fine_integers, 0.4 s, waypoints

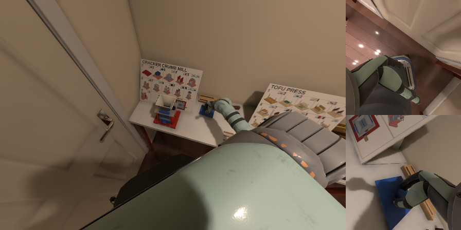R 358 -487 876, 0 0 -100, 94 -35 0, 33, tips 13 17 104, 18 62 105, 3 62 105. L 160 205 618, 53 -68 -51, 27 -43 86, 81, tips 13 10 103, 18 -89 104, 3 -90 105. Base. Head -29 57. Camera 52 -35 1562, 47 -26 -84, -48 -88 0
35796,-48698,87596,-25835,-17837,-38,3293,1280,1683,10441,1810,6242,10538,319,6230,10505,16020,20451,61788,20350,6393,4326,8060,1273,1035,10330,1779,-8907,10424,343,-8956,10524,0,0,0,-4986,9989

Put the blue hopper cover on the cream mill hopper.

35810,-48778,87564,-25841,-17841,-32,2190,1281,2202,10442,1808,5599,10539,320,5637,10505,16015,20459,61786,20345,6398,4315,8060,1268,1031,10332,1784,-8904,10426,342,-8953,10525,-8,-13,0,-4985,9986
